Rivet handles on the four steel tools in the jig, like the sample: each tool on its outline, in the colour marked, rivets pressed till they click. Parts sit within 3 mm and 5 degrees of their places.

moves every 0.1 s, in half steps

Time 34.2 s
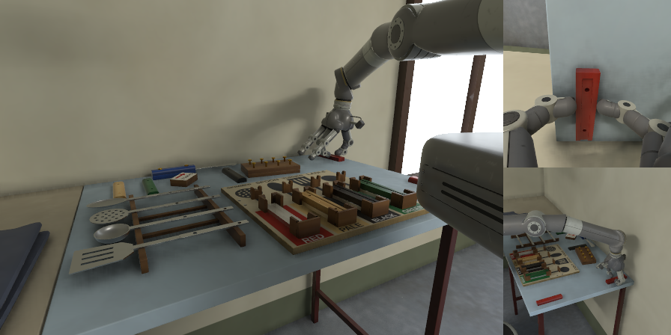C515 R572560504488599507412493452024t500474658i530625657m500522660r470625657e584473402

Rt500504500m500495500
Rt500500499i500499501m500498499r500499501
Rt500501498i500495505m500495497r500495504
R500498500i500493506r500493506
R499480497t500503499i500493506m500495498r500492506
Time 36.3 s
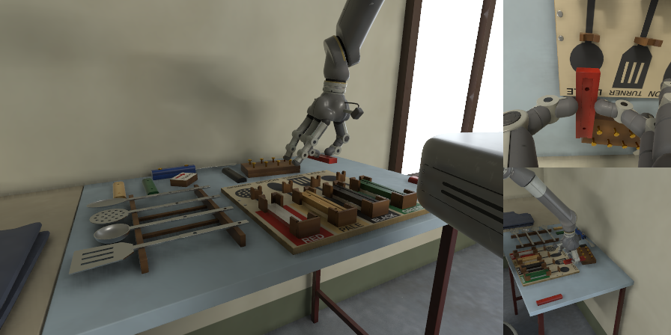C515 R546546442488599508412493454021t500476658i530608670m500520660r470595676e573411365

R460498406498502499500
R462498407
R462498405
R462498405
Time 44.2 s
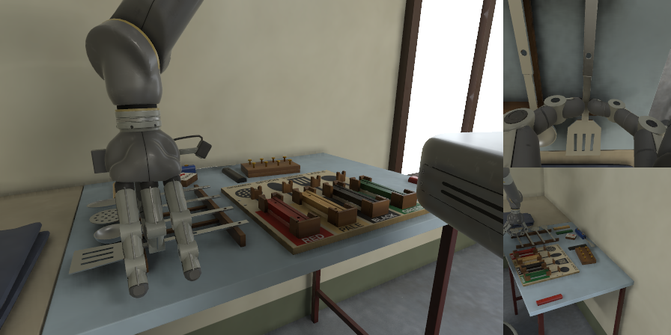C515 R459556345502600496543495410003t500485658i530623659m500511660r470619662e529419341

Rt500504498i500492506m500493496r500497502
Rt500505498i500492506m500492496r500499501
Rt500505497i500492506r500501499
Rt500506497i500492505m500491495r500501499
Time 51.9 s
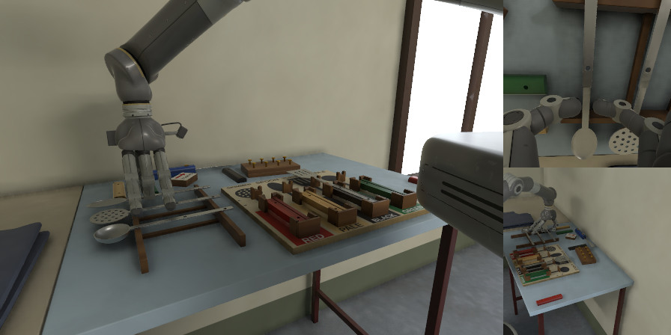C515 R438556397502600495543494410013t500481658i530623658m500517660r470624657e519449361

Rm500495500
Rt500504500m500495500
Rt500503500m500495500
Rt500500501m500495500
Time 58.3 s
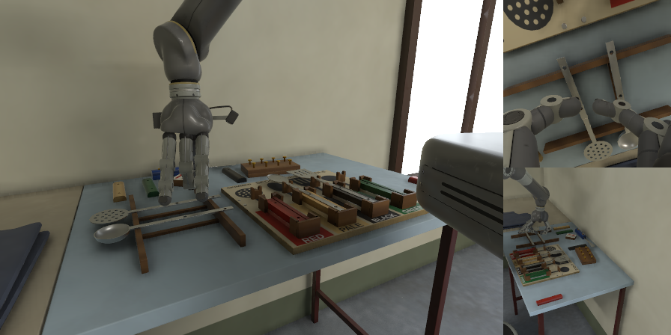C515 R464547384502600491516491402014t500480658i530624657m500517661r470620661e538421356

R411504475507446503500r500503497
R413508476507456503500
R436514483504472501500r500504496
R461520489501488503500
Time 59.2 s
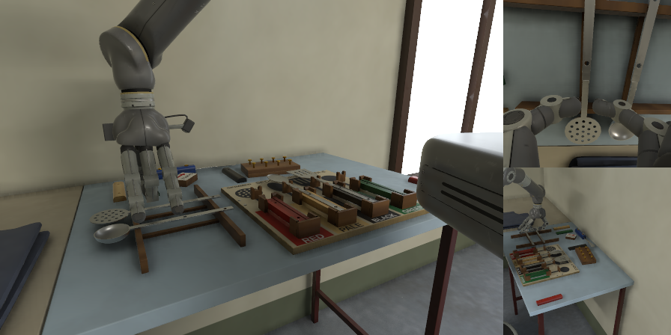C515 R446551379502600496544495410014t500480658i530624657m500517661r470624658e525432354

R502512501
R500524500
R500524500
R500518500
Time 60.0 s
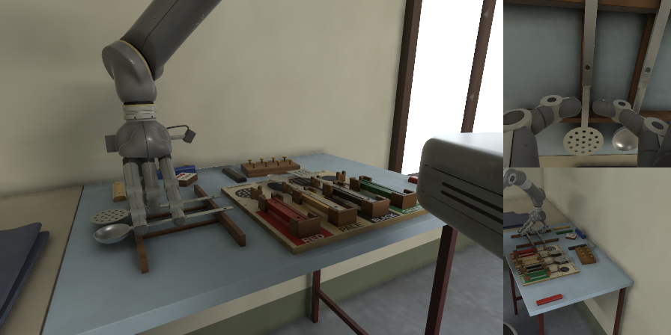C515 R447556379502600495544495410014t500480658i530624657m500517661r470623658e524435355

Rt500505500
Rt500505500m500494500
Rt500504500m500494500
Rt500504500m500494500
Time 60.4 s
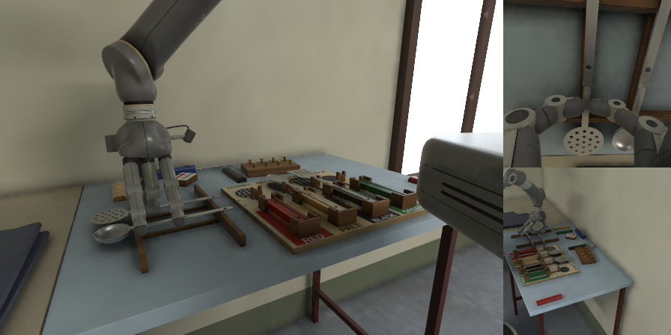C515 R447556379502600495544495410003t500485659i530624657m500511661r470623658e524435355

Rt500499499m500499499
Rt500502498i500498501m500495496r500500499
Rt500505496i500493506m500491494r500497503
Rt500507496i500492506m500488493r500493506
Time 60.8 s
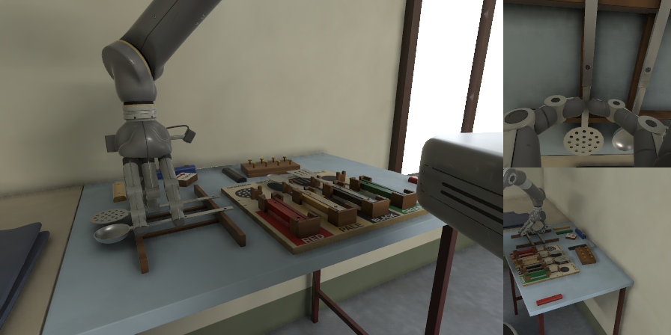C515 R447556379502600495544495410002t500485658i530620660m500510661r470620661e524435355

Ri500492506r500492506
Rt500508496i500492506r500491506
Ri500492505r500493505
Ri500492505r500492505
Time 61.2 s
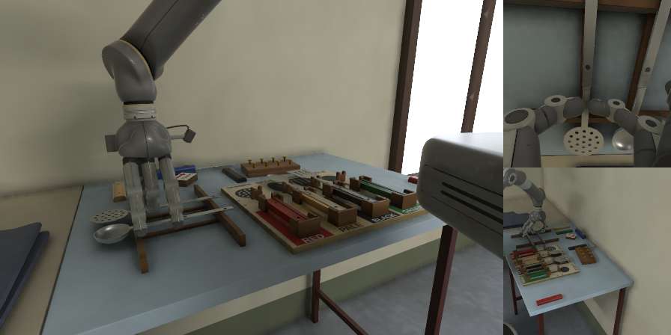C515 R447556380502600495544495410002t500485658i530610668m500510661r470611668e524435355

R500496500500502500500i500492505r500492505
R504478500500504500500i500492505
R514460503500508500500i500492504r500493504
R542456508500530500500i500492504r500494503
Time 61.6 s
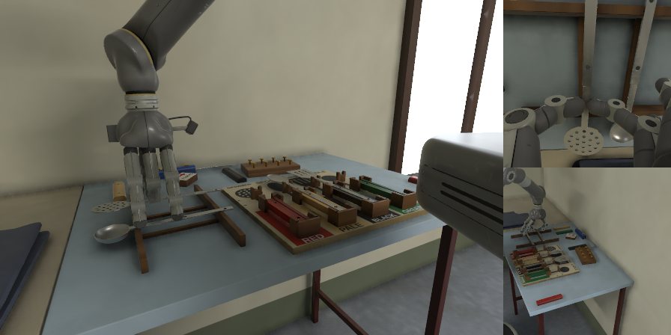C515 R449550380502600495538495408002t500485659i530601673m500510661r470603673e526432354

R568464514500552500500i500493504
R577478513498562499500t500508495r500496502
R577490513498564499500r500496502
R576496515498564499500e535458482
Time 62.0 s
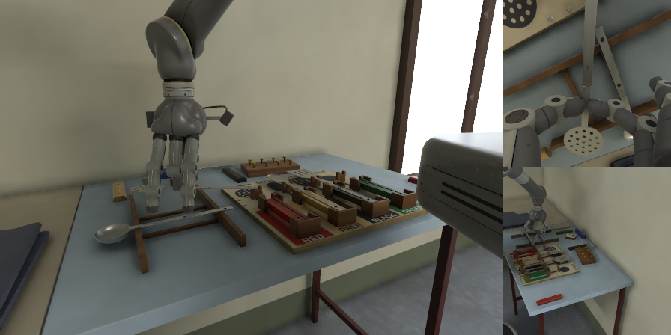C515 R466547383499600494491494401002t500485659i530595676m500510661r470598675e537420352

R576496515498566499500
R575496512500566500500
R576498515500564500500r500498501
R577496513498564499500
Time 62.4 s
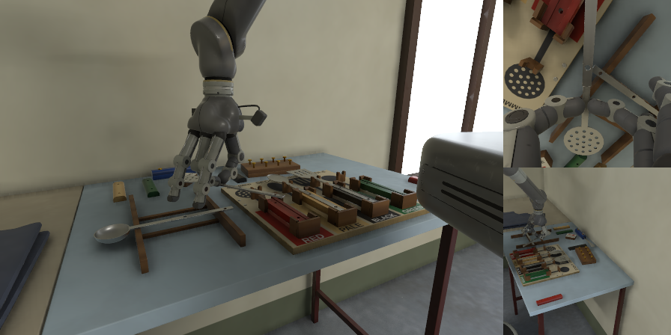C515 R482546386496600495443493418002t500485659i530595676m500510661r470596676e545412348

R577496513498564499500
R578500514498564499500
R578504514499558497500
R562512512501538498500
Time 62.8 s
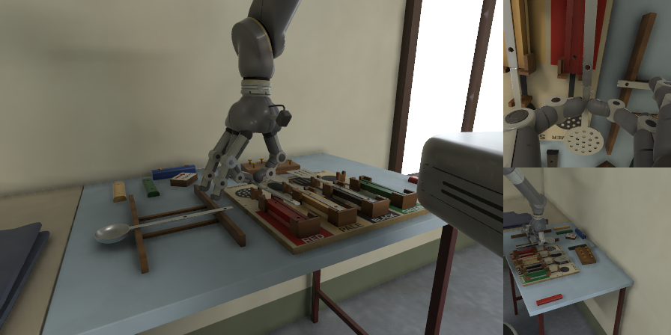C515 R499547390494600497413493452002t500485659i530595676m500510661r470595676e552406345

R540518507500518500500
R522514504
hold
hold
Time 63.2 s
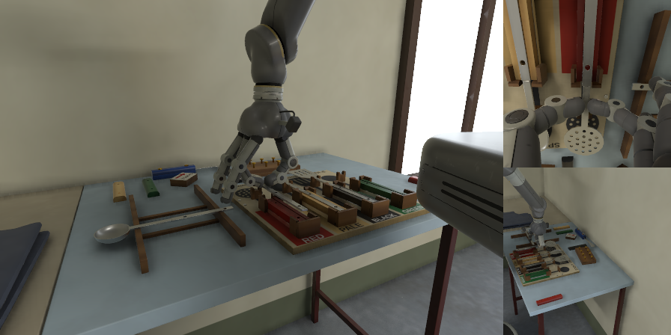C515 R503549390494600497410493456002t500485659i530595676m500510661r470595676e553406346

hold
R497510501
R497520501
R497522501502500501500
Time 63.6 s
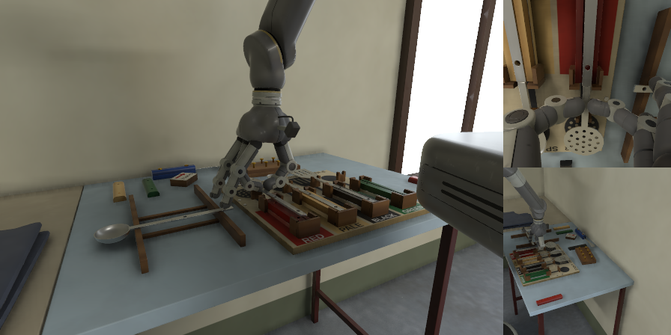C515 R503552391494600497411493456002t500485659i530595676m500510661r470595676e552407347

R499516502
R504510501
R504506500
R504504500
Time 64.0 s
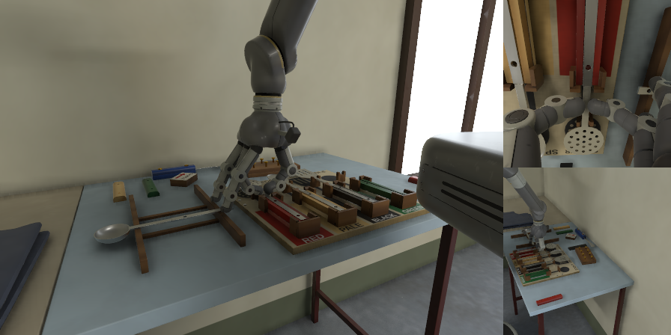C515 R503554391494600498411493456002t500485658i530595676m500511661r470595676e551408348

R504504500
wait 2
Rt500504498m500493497
R502502501t500501500m500499500
R502500501t500498500m500501500
R503496499t500497500m500503500
R495478496500498500500t500495500m500505500
R483462489500492500500i500511494m500507500r500511494e503486475
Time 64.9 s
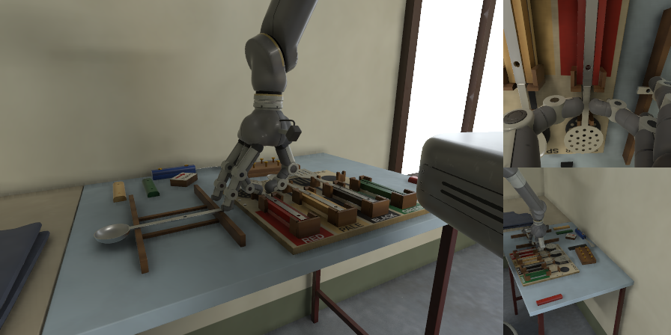C515 R503552390494600497411493455007t500483658i530595676m500513661r470595677e552407347

R458468475500470500500i500517491r500517491
R437484464500448500500i500517490m500502499r500521487
R433496463501438498500i500516489r500518487
R435498463501436498500i500512491r500511491
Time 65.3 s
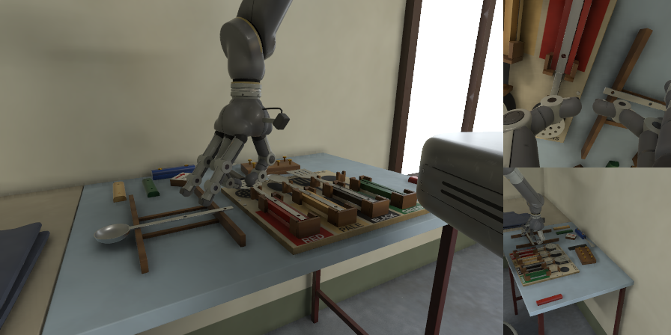C515 R491547384495600496431494428014t500480658i530614666m500518660r470615665e549407345

R437498464500434500500i500510492r500509492
R439500465500434500500i500506495r500505496
R439500465500436500500r500505496
R438500462500436500500i500502498r500505496e470520501
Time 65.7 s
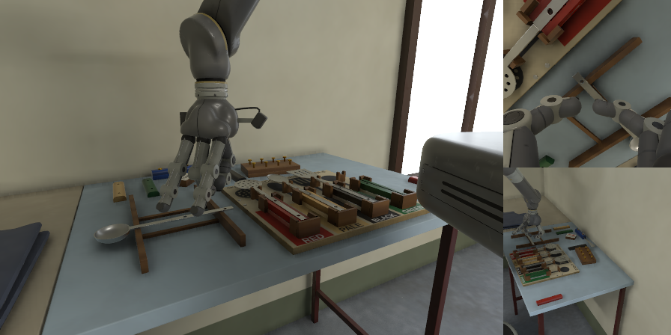C515 R477547376499600494475494403014t500480658i530623658m500517660r470622659e544411347

R438500462500436500500
R437500464502436501500
R437502464501438503500i500503497
R438506462499442502500
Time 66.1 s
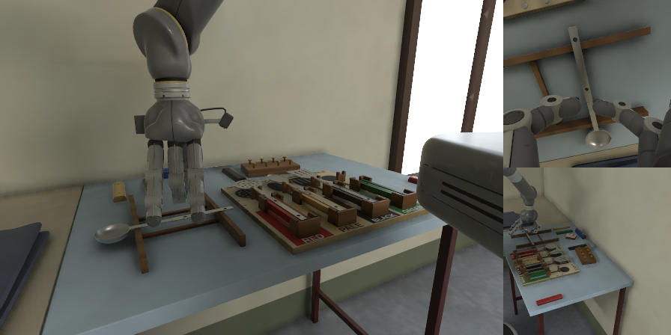C515 R463547367501600495525495403014t500480658i530622660m500517660r470625657e537417347

R448516469500460500500
R463522479500482500500
R482514491502494501500
hold
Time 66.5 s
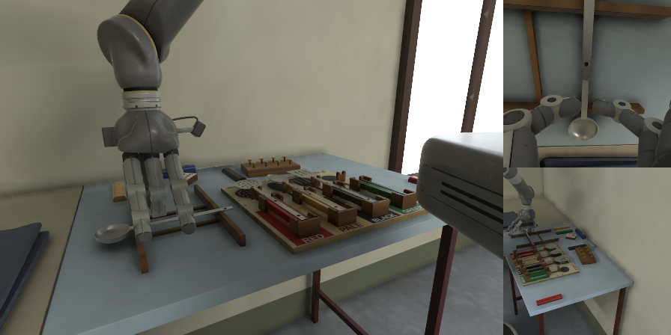C515 R455551362503600496544495410014t500480658i530622659m500517660r470625657e530422348

R500498500499500502500
R502500501
hold
hold
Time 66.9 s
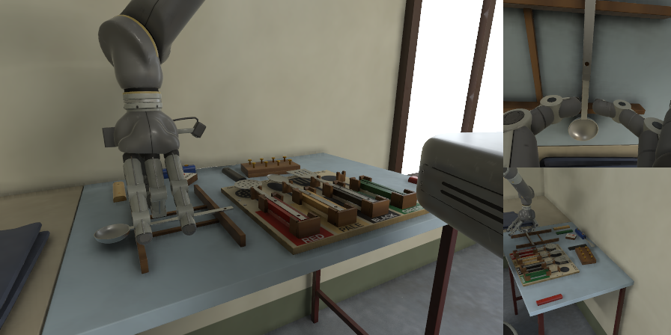C515 R455551362502600495544495410014t500480658i530622659m500517660r470625657e531422348

hold
R500512500
R502526501
R502526501
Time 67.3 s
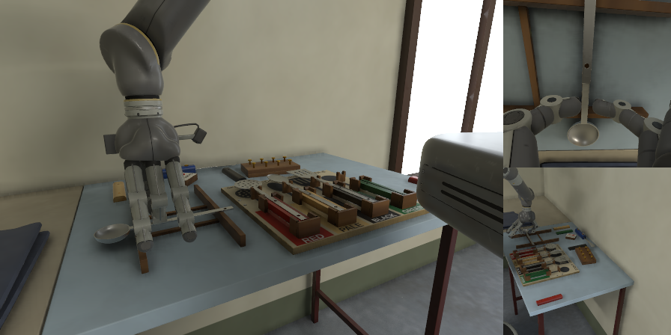C515 R455554362502600495544495410014t500480658i530622659m500517660r470625657e530424349

R500518500
R500510500
hold
hold
Rt500504500i500503497m500496500
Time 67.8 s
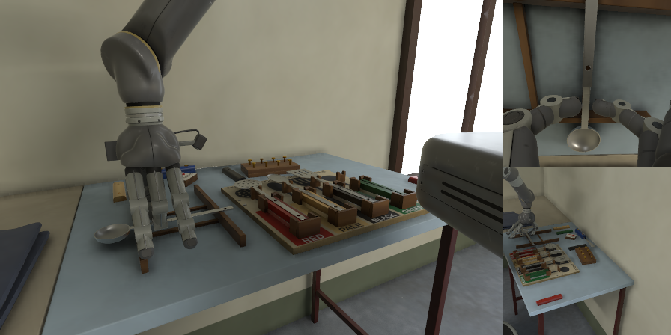C515 R455556362502600495544495410014t500480658i530622659m500517660r470625657e529425349

Rt500505500m500495500
Rt500505500m500495500
Rt500504500i500503497m500495500
Rt500504500m500495500
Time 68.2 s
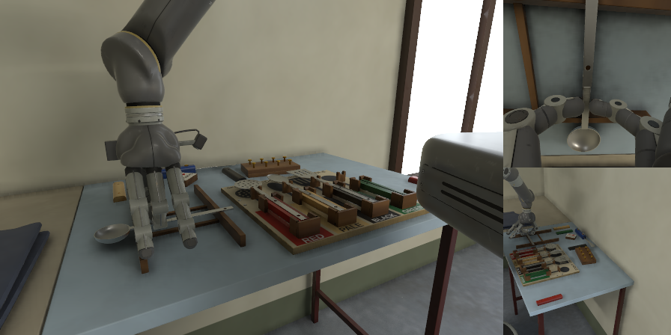C515 R455556362502600495544495410004t500485658i530621660m500512660r470625657e529425349

Rt500498500m500495500
Rt500501499i500503497m500497498r500499501
Rt500504497i500500499m500493495r500495504
Rt500507495i500497503m500491493r500493506
